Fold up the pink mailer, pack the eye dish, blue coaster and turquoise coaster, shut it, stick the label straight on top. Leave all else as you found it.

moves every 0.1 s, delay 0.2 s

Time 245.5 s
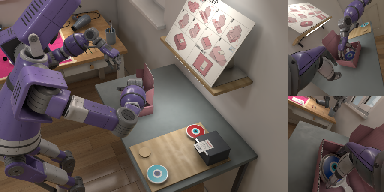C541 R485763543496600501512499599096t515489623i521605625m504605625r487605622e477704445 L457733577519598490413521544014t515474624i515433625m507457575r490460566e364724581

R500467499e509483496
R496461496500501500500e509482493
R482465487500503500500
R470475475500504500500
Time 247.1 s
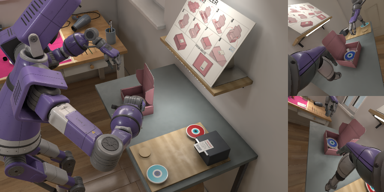C541 R489744484497600502522499598096t515484621i521606624m504610624r487610620e465682390 L457733577519598490413521544014t515474624i515433625m507457575r490460566e364724581

R521504447
R520505448499502501500
R520505448
R521505447500502500500
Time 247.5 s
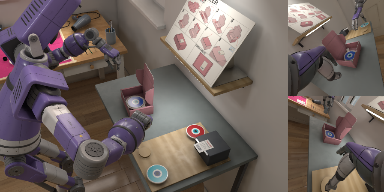C541 R497746462496600502524499597096t515484621i521606624m504610624r487610620e456675379 L457733577519598490413521544014t515474624i515433625m507457575r490460566e364724581

R520504448
R520505447500501500500
R520505448499501500500
R519504451499502500500
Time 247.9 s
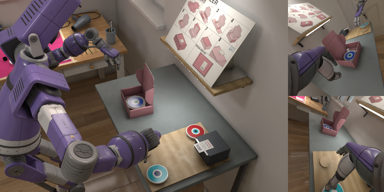C541 R505748441496600503526498596096t515484621i521606624m504610624r487610620e450670375 L457733577519598490413521544014t515474624i515433625m507457575r490460566e364724581

R512502470
R505501488
hold
hold
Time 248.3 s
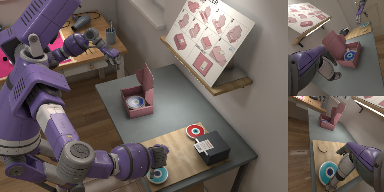C541 R510749427496600502528499596096t515484621i521606624m504610624r487610620e449669374 L457733577519598490413521544014t515474624i515433625m507457575r490460566e364724581

hold
hold
R501515498
R501530497
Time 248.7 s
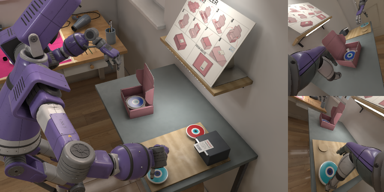C541 R510749427496600502528499596096t515484621i521606624m504610624r487610620e449669374 L457733577519598490413521544014t515474624i515433625m507457575r490460566e364724581

R501535497
R500529498
R500520499
R499514500
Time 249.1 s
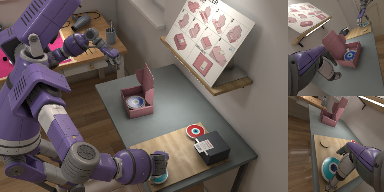C541 R511760426496600502528499596096t515484621i521606624m504610624r487610620e452674376 L457733577519598490413521544014t515474624i515433625m507457575r490460566e364724581

R500507500
hold
hold
Rt500503502i500496502m500496502r500496502
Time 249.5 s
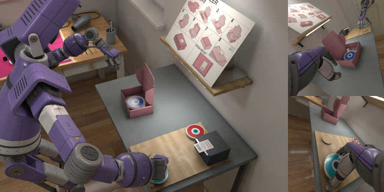C541 R511764426496600502528499596096t515484621i521607624m504610624r487610620e453676377 L457733577519598490413521544014t515474624i515433625m507457575r490460566e364724581

Rt500508503i500491501m500491501r500491502
Rt500512503i500488501m500487501r500487501
Rt500511502i500494500m500488500r500488500
Ri500501500m500494500r500496500
Rt500503501i500497501m500500501r500494500
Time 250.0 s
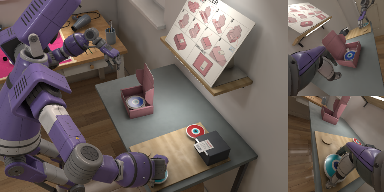C541 R511764426496600502528499596091t515492624i521597625m504599625r487599622e453676377 L457733577519598490413521544014t515474624i515433625m507457575r490460566e364724581

Rt500508502i500493501m500498501
Rt500514502i500489501m500495500
Rt500518502i500489501r500498500
Ri500491501
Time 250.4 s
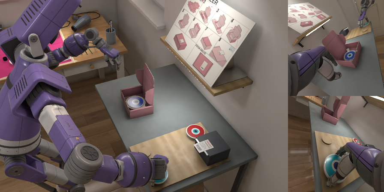C541 R511764426496600502528499596088t515493624i521596625m504598626r487594621e453676377 L457733577519598490413521544014t515474624i515433625m507457575r490460566e364724581

hold
R500496500r501497500
R500492500
R500485500
R500482500
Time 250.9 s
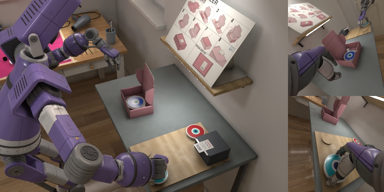C541 R511763426496600502528499596087t516494624i521596625m504597625r487594621e452675377 L457733577519598490413521544014t515474624i515433625m507457575r490460566e364724581

R501486500
R500494500
hold
hold
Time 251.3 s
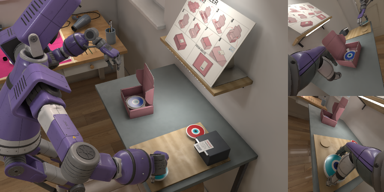C541 R511758426497600502528499596087t516494624i521596625m504597625r488594621e451673376 L457733577519598490413521544014t515474624i515433625m507457575r490460566e364724581

hold
R497484509
R494470520
R489468534500499500500
R484479543500498500500
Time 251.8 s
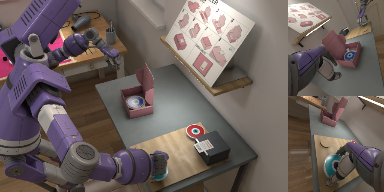C541 R510754428496600502528499596087t516494624i521596625m504597625r488594621e450671375 L457733577519598490413521544014t515474624i515433625m507457575r490460566e364724581

R482488550
R481495551501498500500t498517502i499490501m501496500
R480498553501497500500e516512512
R479498555501497500500e519512515
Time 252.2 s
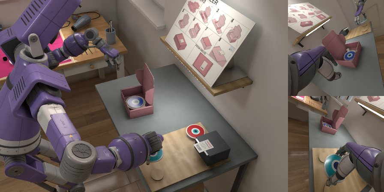C541 R504746446497600501526500596087t516494624i521596625m504597625r488594621e452672376 L457733577519598490413521544014t515474624i515433625m507457575r490460566e364724581

R480498553500497500500
R479499552
R479498553500498500500
R479498555501497500500t501517502i499491501
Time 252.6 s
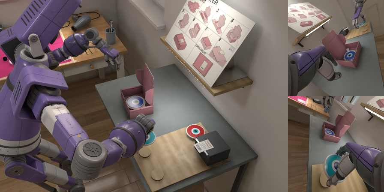C541 R496746468496600501522499598087t514494624i521595625m504597625r488594621e460678383 L457733577519598491413521544014t515474624i515433625m507457575r490460566e364724581

R481499553
R481499553500498500500
R482499554500498500500
R483499555e522517545
